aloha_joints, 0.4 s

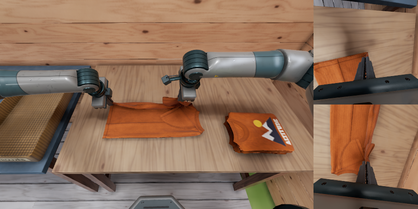R joints 84 35 -92 122 -117 87 -3, 579 -123 931, 33 0 -94, 94 1 33, 3. L joints 82 46 -102 116 54 -71 -11, 617 228 859, 38 0 -93, 93 1 38, 3. Torso joints 720. Base. Camera 132 -1 1440, 63 -1 -78, -2 -100 0
[1.436, 0.810, -1.784, 2.033, 0.947, -1.237, -0.193, 0.02, 1.459, 0.610, -1.604, 2.122, -2.044, 1.515, -0.051, 0.03, 0.720, 0.000, 0.000, 0.000]

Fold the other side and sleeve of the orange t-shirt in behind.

[1.388, 0.832, -1.798, 2.112, 0.786, -1.250, -0.097, 0.04, 1.392, 0.618, -1.654, 2.249, -2.204, 1.548, 0.075, 0.05, 0.721, 0.000, 0.000, 0.000]
